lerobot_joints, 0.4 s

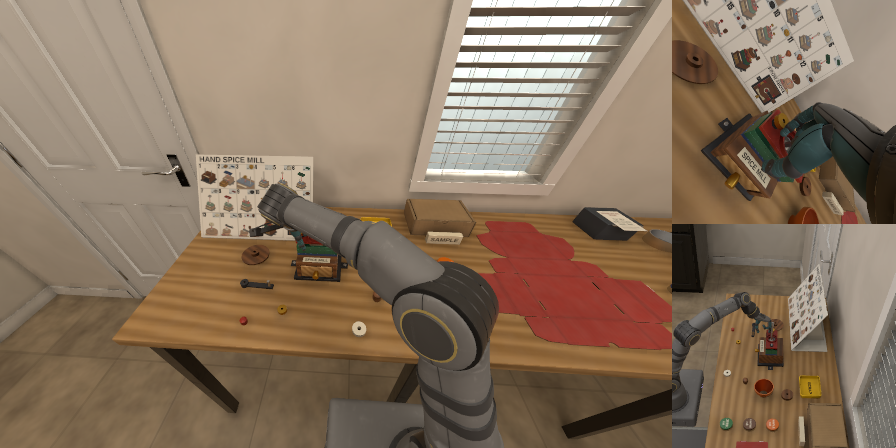R joints -19 20 31 81 -46 65 52, 476 281 149, 2 -17 -98, 100 9 0, 28, tips 13 11 104, 13 66 105, 5 37 62. Torso joints 447. Base. Camera 25 164 571, 78 5 -63, 6 -100 0
{"j1.pos": -19.1, "j2.pos": 20.0, "j3.pos": 31.3, "j4.pos": 80.5, "j5.pos": -45.8, "j6.pos": 64.5, "j7.pos": 52.3, "grip.pos": 34, "thumb_x.pos": 12.8, "thumb_y.pos": 11.3, "thumb_z.pos": 104.3, "index_x.pos": 12.7, "index_y.pos": 66.2, "index_z.pos": 105.4, "middle_x.pos": 5.4, "middle_y.pos": 36.7, "middle_z.pos": 62.1, "t1.pos": 447.4, "forward.pos": 0.0, "left.pos": 0.0, "turn_left.pos": 0.0}

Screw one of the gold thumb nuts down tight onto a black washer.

{"j1.pos": -21.1, "j2.pos": 21.5, "j3.pos": 31.5, "j4.pos": 78.7, "j5.pos": -46.8, "j6.pos": 65.9, "j7.pos": 53.3, "grip.pos": 36, "thumb_x.pos": 12.8, "thumb_y.pos": 10.4, "thumb_z.pos": 104.2, "index_x.pos": 14.7, "index_y.pos": 68.9, "index_z.pos": 105.6, "middle_x.pos": 5.4, "middle_y.pos": 36.8, "middle_z.pos": 61.4, "t1.pos": 447.3, "forward.pos": 0.1, "left.pos": 0.1, "turn_left.pos": 0.0}
